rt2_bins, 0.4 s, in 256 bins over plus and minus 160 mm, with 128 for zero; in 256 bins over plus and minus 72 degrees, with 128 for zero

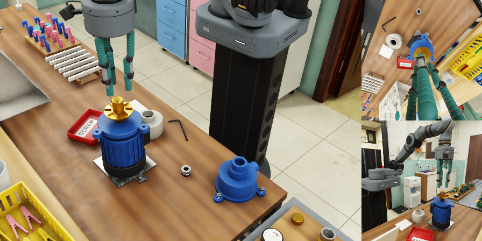R 610 74 249, 0 0 -100, 32 95 0, 35. Base. Camera 1048 639 732, -58 -50 -64, -66 75 1

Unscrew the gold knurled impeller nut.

0 131 129 105 128 128 119 218 128 128 128
